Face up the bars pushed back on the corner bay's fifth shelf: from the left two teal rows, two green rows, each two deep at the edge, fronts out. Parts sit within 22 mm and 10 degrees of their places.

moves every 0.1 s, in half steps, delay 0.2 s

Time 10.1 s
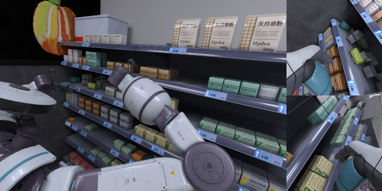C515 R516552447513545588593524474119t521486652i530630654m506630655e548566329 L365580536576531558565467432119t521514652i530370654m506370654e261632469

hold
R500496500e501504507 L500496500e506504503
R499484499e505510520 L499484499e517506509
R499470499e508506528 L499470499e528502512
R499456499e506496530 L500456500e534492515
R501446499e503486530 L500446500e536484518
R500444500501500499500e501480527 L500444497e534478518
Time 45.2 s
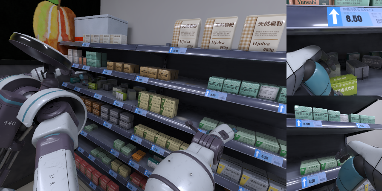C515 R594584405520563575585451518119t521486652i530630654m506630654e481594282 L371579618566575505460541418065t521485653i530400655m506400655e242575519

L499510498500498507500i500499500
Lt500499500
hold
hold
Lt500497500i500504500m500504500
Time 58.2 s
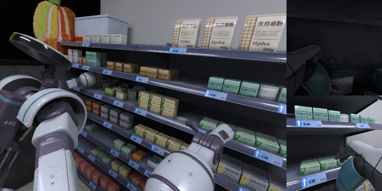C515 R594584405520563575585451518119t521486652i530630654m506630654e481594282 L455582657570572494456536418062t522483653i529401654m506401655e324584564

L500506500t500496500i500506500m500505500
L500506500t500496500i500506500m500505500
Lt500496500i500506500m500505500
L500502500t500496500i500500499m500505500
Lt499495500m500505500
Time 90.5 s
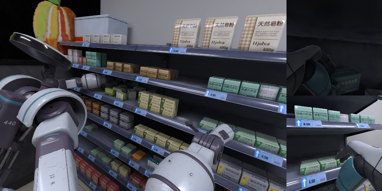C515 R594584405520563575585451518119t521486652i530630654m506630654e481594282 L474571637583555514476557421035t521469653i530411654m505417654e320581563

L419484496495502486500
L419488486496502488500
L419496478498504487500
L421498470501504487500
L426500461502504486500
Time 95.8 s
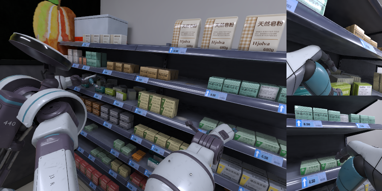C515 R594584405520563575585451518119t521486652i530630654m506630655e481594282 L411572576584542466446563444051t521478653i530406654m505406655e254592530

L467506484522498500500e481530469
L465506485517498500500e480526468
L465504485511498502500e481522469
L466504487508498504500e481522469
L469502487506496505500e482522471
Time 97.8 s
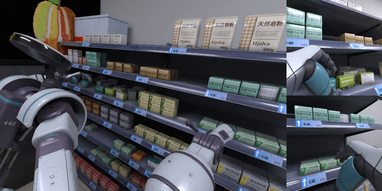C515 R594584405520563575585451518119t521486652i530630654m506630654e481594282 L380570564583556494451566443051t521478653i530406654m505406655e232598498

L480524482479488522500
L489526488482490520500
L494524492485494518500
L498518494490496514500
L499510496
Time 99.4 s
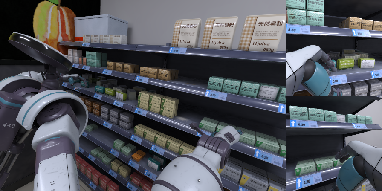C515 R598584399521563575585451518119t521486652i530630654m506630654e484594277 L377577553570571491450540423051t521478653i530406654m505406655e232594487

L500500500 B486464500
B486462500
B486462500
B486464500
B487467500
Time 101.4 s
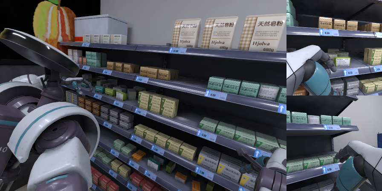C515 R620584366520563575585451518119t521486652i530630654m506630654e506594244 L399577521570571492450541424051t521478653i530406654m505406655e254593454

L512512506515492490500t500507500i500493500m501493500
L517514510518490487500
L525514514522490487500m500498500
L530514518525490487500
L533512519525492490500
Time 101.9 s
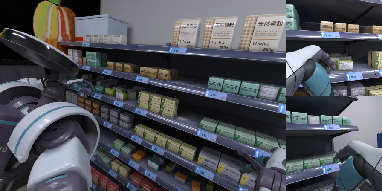C515 R620584366521563575585451518119t521486652i530630654m506630654e506594244 L402579523576565504458552426065t521484653i530399654m506399655e254596452

L534510518521494492500
L533506516518494495500
L533504516517494496500
L533502516515494497500
L533502516513494498500
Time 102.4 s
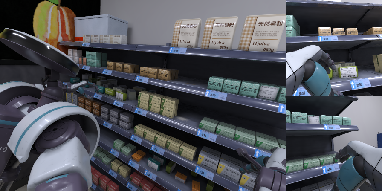C515 R620584367521563575585451518119t521486652i530630654m506630654e506594244 L410581529580557520467569435066t521485653i530399654m506399655e257600456

L532502514512494499500
L532500514511494502500
L532498514511492502500
L534498513511492502500
L532500511510490503500e529508538
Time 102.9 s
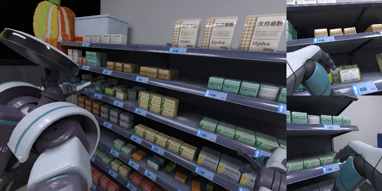C515 R620584367521563575585451518119t521486652i530630654m506630655e506594244 L419581533578554530471576442066t521485653i530399654m506399655e264606465

L532498511510490503500e528500539
L531496513511490505500e529500541
L531498513509490506500
L531496513510490508500
L530494511510490508500
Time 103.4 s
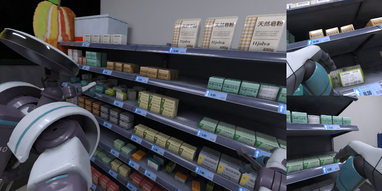C515 R620584367521563575585451518119t521486652i530630654m506630655e506594244 L427580537574553542473580446066t521485653i530399654m506399655e271608475

L530496511511488509500
L530496508510488510500
L532494507511486512500
L532492507510486515500
L535492508511484516500
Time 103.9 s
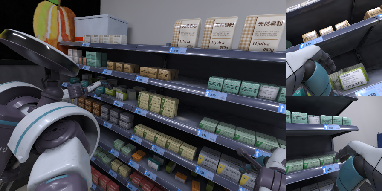C515 R620584367521563575585451518119t521486652i530630654m506630655e506594244 L434579540565554554472582451066t521485653i530399654m506399655e281610486

L536492506511482519500
L539494504512480524500e594526554
L541492503514478527500e605520556
L547490504516476530500e621520557
L551492503514474534500e633516558
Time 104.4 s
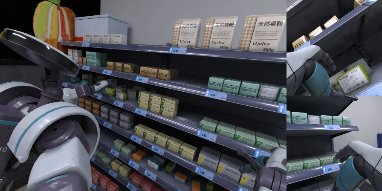C515 R620584367521563575585451518119t521486652i530630654m506630654e506594244 L442577542546557568466582454066t521485653i530399654m506399655e300617499

L552494508511476536500e630502553
L548496513505480535500e615488546
L539498514500484532500e594482537
L530496515494490526500
L521498512492494520500
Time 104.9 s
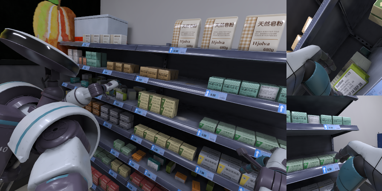C515 R620584367520563575585451518119t521486652i530630654m506630654e506594244 L453575545514559580451574454066t521485653i530399654m506399655e331619512

L514500510490496514500
L508500504
L502498503497500502500
L500500500
hold
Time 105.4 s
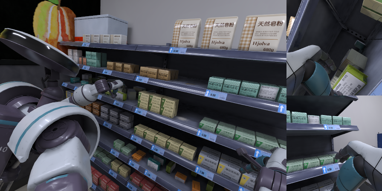C515 R620584367521563575585451518119t521486652i530630654m506630655e506594244 L457575548502564577445564447066t521485653i530399654m506399655e344615517

hold
L506502505497500502500
L510506510493498507500
L515510514486498512500
L518514515484498511500
L516520513482498510500
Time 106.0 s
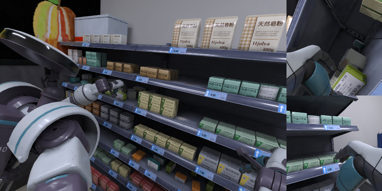C515 R620584366521563575585451518119t521486652i530630654m506630654e506594244 L457576548500566575443562446066t521485653i530399654m506399655e346614517

L511528509483496507500
L505526507487496506500
L502518503492498503500e504498502
L501510502497500502500
hold
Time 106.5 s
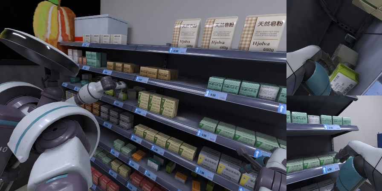C515 R620584367521563575585451518119t521486652i530630654m506630654e506594244 L460582551492575565440549437066t521485653i530399654m506399655e353613518

hold
hold
L500502500t500497500i500502500m500502500
L500504500t500494500i500505500m500505500
L500504500m500505500
L500504500t500496500i500505500m500505500
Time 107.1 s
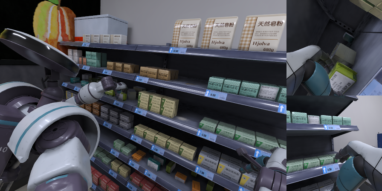C515 R620584367521563575585451518119t521486652i530630654m506630655e506594244 L461583551492576564439547436065t521484653i530399654m506399655e352613519

L500504500t500496500i500505500m500505500
L500504500i500505500m500505500
Lt500497500i500505500m500500499
Lt500496500i500505500m500499500
Li500505500
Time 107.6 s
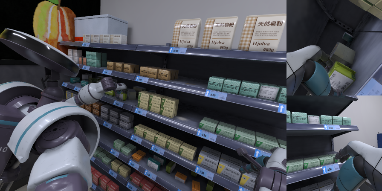C515 R620584367521563575585451518119t521486652i530630654m506630654e506594244 L461584551492576564439547436050t522477653i530408654m506407655e352614518

Lt500496500i500505500
Lt500496500i500505500
Lt500496499i500502499m500502499
Lt501487498i500508498m500505499
Lt502478495i500513496m500508498
L498492497t502477494i500515496m500508498
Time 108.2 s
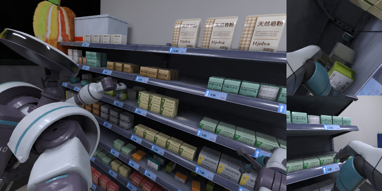C515 R620584367521563575585451518119t521486652i530630654m506630654e506594244 L460584551492576564439547436044t522473653i530414655m506406655e352614518

L495486493502502499500t502476494i500516496m501509498
L496480491502504499500
L494480492502504499500
Lt501477494m500505499
L498494497
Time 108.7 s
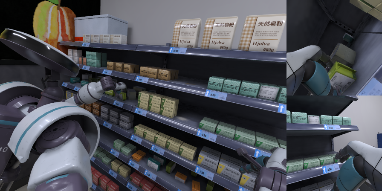C515 R620584367520563575585451518119t521486652i530630654m506630654e506594244 L460582550493576565439548437036t522470653i530416654m506411653e351613519

hold
hold
L495494493502502499500
L488488486503506498500
L476486480503508498500
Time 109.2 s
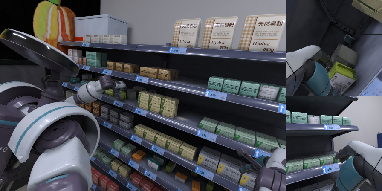C515 R620584367520563575585451518119t521486652i530630654m506630654e506594244 L459580550494576565438548438036t522470653i530417654m506411654e351612519

L463490475502510499500
L449492470497510500500
L437494469494510499500e424490490
L424492475488512496500e410484483
L415492484482512495500e393482477
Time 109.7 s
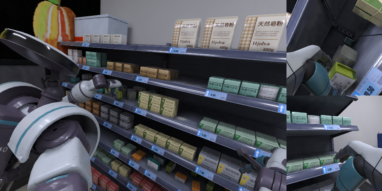C515 R620584367520563575585451518119t521486652i530630654m506630654e506594244 L451578544500575566434549443036t522470653i530417654m506411654e342612518

L413488498478514493500
L414486509478516493500
L417486521480516492500
L420488529483518493500
L425490536487518495500t503476494
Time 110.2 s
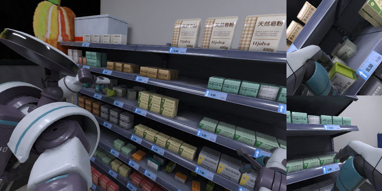C515 R620584367520563575585451518119t521486652i530630654m506630654e506594244 L431577541510584553429544445036t522470653i530417654m506411654e315608511

L425490540491518494500
L429492545493518497500
L431494548497516500500
L430496554500516503500
L428498558501518504500e451484458
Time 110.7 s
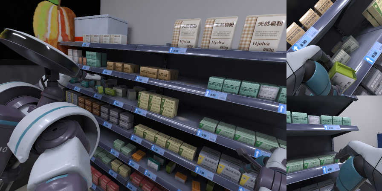C515 R620584367520563575585451518119t521486652i530630654m506630655e506594244 L413575550521588543422541453036t522470653i530416654m506411654e287598496

L425498560503520505500e478518472
L423500561507520503500e492542479
L417504563510522500500e501558480
L413502564510524498500e510562486
L414504565512526496500
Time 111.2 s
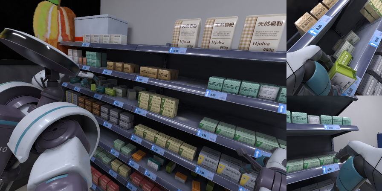C515 R620584367520563575585451518119t521486652i530630654m506630654e506594244 L395575565526587542414540469036t523470653i530416654m506411654e277598487

L422504567514526492500
L435506570515528490500
L447508574515528487500
L461512576515530487500
L472514578514530485500
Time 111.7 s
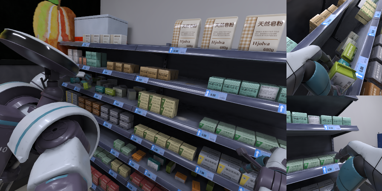C515 R620584367521563575585451518119t521486652i530630654m506630655e506594244 L376576582542579543413549496036t523470653i530416654m506411654e282613486

L485512576512528486500
L493512571510526486500
L502508562506522491500
L507506556503518493500
L513504550499514498500
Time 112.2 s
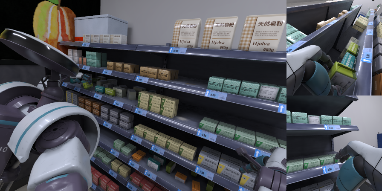C515 R620584367521563575585451518119t521486652i530630654m506630654e506594244 L371579601563568538423559523036t523470653i530416654m506411654e297615497

L513508547498514501500
L513512542497512507500
L512518535496510508500
L507520524496506508500
L505518514497504507500t501477493
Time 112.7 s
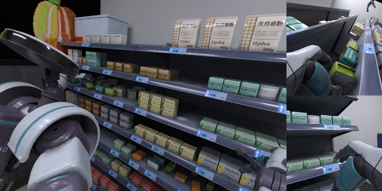C515 R620584367521563575585451518119t521486652i530630654m506630654e506594244 L374581613568568528427560533036t523470653i530416654m506411654e313606510

L500510507
hold
hold
hold
L500506503t500489498i500509499m500503500
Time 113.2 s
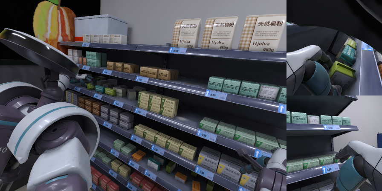C515 R620584366521563575585451518119t521486652i530630654m506630654e506594244 L375583615567570524426558534036t522469652i530415654m506410654e318601514

L501504502t500501500i500501500m500501500
L501502502i500500499m500500499
L501498502500500500500t500501500m500499500
L501490502501500494500i500499500m500499500
L504480499502500489500t500501500m500498500
L506476498501500487500t500504500i500495501m500496500
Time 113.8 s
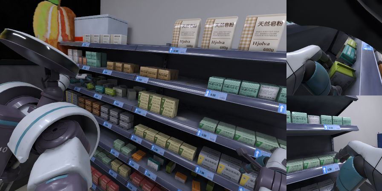C515 R620584367521563575585451518119t521486652i530630654m506630655e506594244 L375583616567570525426558534040t522471653i530414654m506409654e318601514

L506476498499500488500t500506500i500494500m500495500
L498482497499500488500t499506500i499494500m500497500
L490486492500498490500t499503500i499497500m500500501
L478484486501496487500m500502500
L467482481501496484500i500501500m500503500e467524477
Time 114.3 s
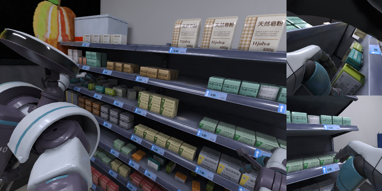C515 R620584366520563575585451518119t521486652i530630654m506630655e506594244 L376577615573563525432565534053t522478653i530406654m506404654e319602514

L457484469500496483500m500502500
L452486456500494486500
L460490443496494491500
L475494432490496497500
L500498427481496504500
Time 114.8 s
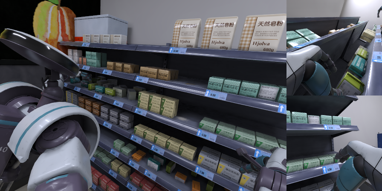C515 R620584367520563575585451518119t521486652i530630654m506630654e506594244 L367573608579554529439573531051t521478653i530407655m506407655e310610507

L527504420472494510500
L557510418463492514500e446520450
L577514419460490516500e447506456
L595518423459488519500e453488467
L608518427458486520500
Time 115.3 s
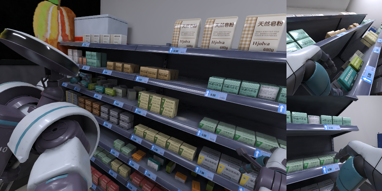C515 R620584367520563575585451518119t521486652i530630654m506630654e506594244 L372575588573565521432572510051t521478653i530407655m506407655e295619494

L613516431459482519500
L613512435461482518500
L608510439465482517500
L602506443470480513500
L596506445472480510500
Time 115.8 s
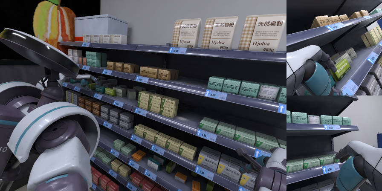C515 R620584367521563575585451518119t521486652i530630654m506630654e506594244 L399580569557582504421556476051t521478653i530407655m506407655e285610489

L591504446476480507500
L591504448479478508500
L593504447481476508500
L597504447483474507500
L601504449487472506500
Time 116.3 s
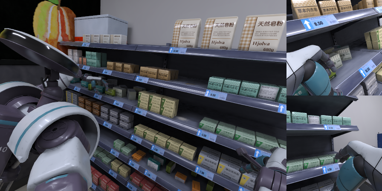C515 R620584367521563575585451518119t521486652i530630654m506630655e506594244 L422582554549587495423540450051t521478653i530407655m506407655e286598495

L606504450493468507500
L610502452497466507500
L611498456503466505500
L610496462511466505500
L610496469518468502500
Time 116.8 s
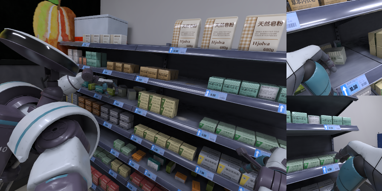C515 R620584367521563575585451518119t521486652i530630654m506630654e506594244 L448583541545589500438531428051t521478653i530407655m506407655e306603508

L613496477526470502500
L616498487533476499500
L618496498540480498500
L615494514545486498500e615510510
L611488530550492499500e592502506
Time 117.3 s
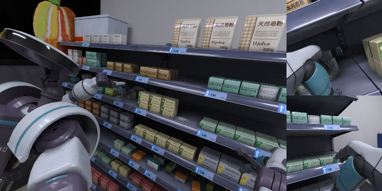C515 R620584367521563575585451518119t521486652i530630654m506630654e506594244 L475581537542586528457546422051t521478653i530407655m506407655e341610518

L600486552552500500500e561500504
L587484568552508500500e537498501
L566484583547512501500e510492503
L548484589542514505500e495484506
L532486587532512507500e489480508
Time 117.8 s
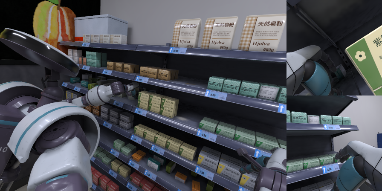C515 R620584366521563575585451518119t521486652i530630654m506630654e506594244 L501577549543567560458574447051t521478653i530407655m506407655e362610520

L521486583526510509500e490476507
L515486577519506509500e496474508
L511488575515502511500
L510492566510498510500
L507492556507496510500
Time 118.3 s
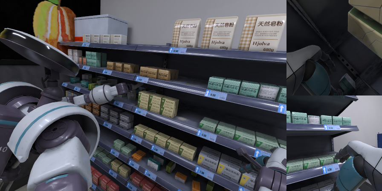C515 R620584367521563575585451518119t521486652i530630654m506630654e506594244 L508573569543555571449580469051t521478653i530407655m506407655e362605522

L505494543506496508500
L503496529505496507500
L501500516
L500498507
hold
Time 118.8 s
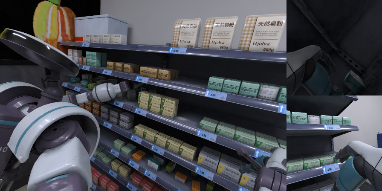C515 R620584367521563575585451518119t521486652i530630654m506630654e506594244 L510571580537555575444578471051t521478653i530407655m506407655e365600523

hold
Lt500499500i500501500m500502500
Lt500495500i500505500m500505500
Lt500492500i500508500m500508500
Lt500490500i500510500m500510500
Lt500490500i500511500m500511500
Lt500491500i500511500m500507500
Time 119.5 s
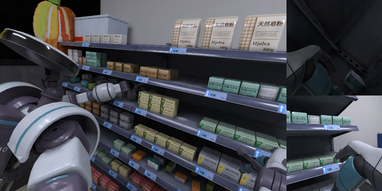C515 R620584367521563575585451518119t521486652i530630654m506630654e506594244 L510571581537555575444578471042t521474653i530411655m506412655e365600523

Lt500491500i500505500m500505500
Lt500498500i500504500m500504500
Lt500498500
Lm500501500
Lt500494499i500505499m500502499
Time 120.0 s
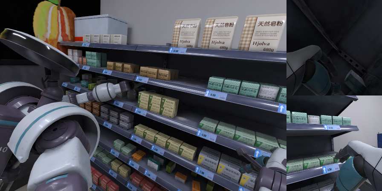C515 R620584367521563575585451518119t521486652i530630654m506630655e506594244 L510571581537555575444578471017t522461653i530424655m506423655e365600523

Lt500499500i500499500m500501500
Lt500499500i500501500m500501500
Li500498500m500499500
Li500499500
hold
L501500502
L501500509500498503500
L503500518500496503500
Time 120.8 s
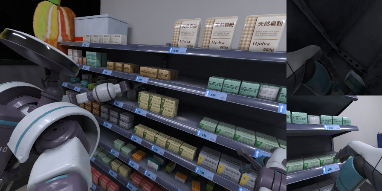C515 R620584367521563575585451518119t521486652i530630654m506630654e506594244 L510571581537555575444578471013t521459653i530426654m506425654e365600523

L507500527499494506500e517484503
L510502532497492507500e522480504
L512500535496490508500e531476503
L515504536494490509500e537480501
L516508530492490510500e537480501
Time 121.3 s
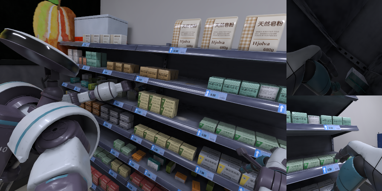C515 R620584367521563575585451518119t521486652i530630654m506630654e506594244 L511571586532556576443575468013t521459653i530426654m506425654e369597524

L517514525492492510500e534484500
L514510517493494507500e529486499
L508508514495496506500
L496504512
L488502514
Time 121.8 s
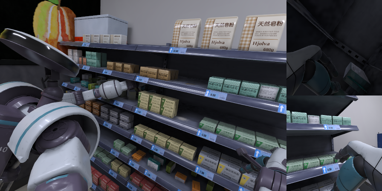C515 R620584367521563575585451518119t521486652i530630654m506630654e506594244 L515574593521563575440569459013t521459653i530426654m506425654e377593524

L478500518500498500500
L475500520
L474500523t499501501
L474500523
L477500519
